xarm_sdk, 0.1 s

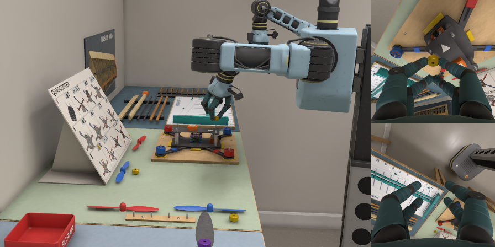R 326 -425 254, 0 0 -100, -70 71 0, 42, tips 19 -29 131, 19 29 131, -19 29 131, -19 -29 131. L 409 -39 118, 31 -16 -94, 47 88 0, 16, tips 18 16 130, 19 -16 131, -19 -6 128, -19 5 127. Base. Camera 9 1534 509, 29 -92 -26, -95 -31 2
right.set_servo_cartesian([325.8, -425.0, 253.6, -179.9, 0.1, -135.4])
right.set_gripper_position(319)
right.move_thumb(18.6, -29.2, 130.6)
right.move_index(18.6, 29.0, 131.4)
right.move_middle(-18.6, 29.0, 131.4)
right.move_ring(-18.6, -28.9, 131.4)
left.set_servo_cartesian([409.1, -39.1, 118.0, 179.8, 20.3, 152.0])
left.set_gripper_position(119)
left.move_thumb(18.3, 15.6, 130.4)
left.move_index(18.6, -16.2, 130.8)
left.move_middle(-18.6, -6.3, 127.5)
left.move_ring(-18.6, 5.3, 127.2)
base.move(0.0, 0.0, 0.0)

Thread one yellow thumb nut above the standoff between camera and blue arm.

right.set_servo_cartesian([325.5, -423.7, 254.1, -179.9, 0.1, -135.4])
right.move_thumb(18.6, -29.9, 131.2)
right.move_index(18.6, 29.3, 131.4)
right.move_middle(-18.6, 29.3, 131.4)
right.move_ring(-18.6, -29.3, 131.4)
left.set_servo_cartesian([410.1, -46.0, 107.4, 180.1, 20.7, 153.0])
left.set_gripper_position(8)
left.move_thumb(18.3, 3.1, 125.6)
left.move_index(18.6, 3.5, 122.8)
left.move_middle(-18.6, 2.7, 123.3)
left.move_ring(-18.6, -3.5, 123.0)
base.move(0.2, 0.1, 0.0)
